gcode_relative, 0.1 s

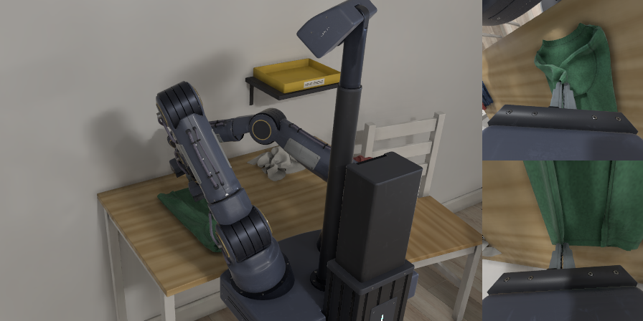R 637 57 42, 23 -29 -93, 6 96 -28, 2. L 380 88 78, -14 -36 -92, 33 86 -39, 2. Base. Camera -840 767 985, 75 -46 -47, -52 -86 2

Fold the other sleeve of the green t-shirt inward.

T1 G91 G1 X0.4 Y3.1 Z-4.1 A-0.9 B-0.2 C-0.2 S0.0
T2 G91 G1 X-0.5 Y6.9 Z-8.0 A-0.7 B0.0 C-2.3 S0.0
